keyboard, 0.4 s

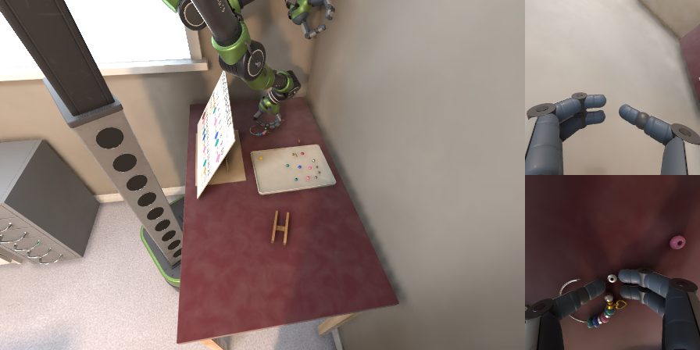R 41 731 903, -4 100 0, 100 4 -2, 16, tips 0 -17 129, 12 16 130, -12 16 131. L 222 289 891, 72 12 -68, -37 90 -23, 16, tips 0 17 129, 12 -16 130, -12 -16 130. Base. Camera 732, 2 77 64, 100 -2 0

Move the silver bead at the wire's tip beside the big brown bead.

R> x8 thumb 0 5 0 index 0 -4 0 middle 0 -5 0
